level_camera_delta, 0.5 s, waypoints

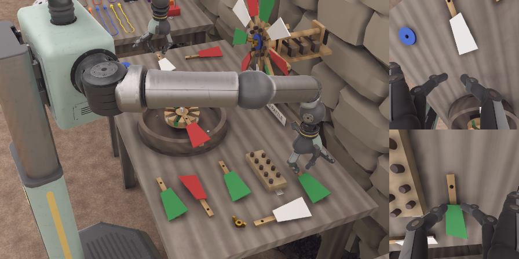R 367 1003 1029, 5 100 1, 92 -4 38, 24, tips 0 -22 145, 23 100 131, 0 20 146, -23 100 131. L -149 908 1648, -8 100 1, 99 8 -14, 24, tips 0 22 145, 23 -101 131, 0 -20 146, -23 -102 129. Base. Camera 1049, 0 63 77, 100 -1 0

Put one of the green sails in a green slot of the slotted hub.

R498530504500500500476t500508500i500502498m500494500r500502498 L500501501500500500499t500500500i500499498m500499500r500500500 B499500500
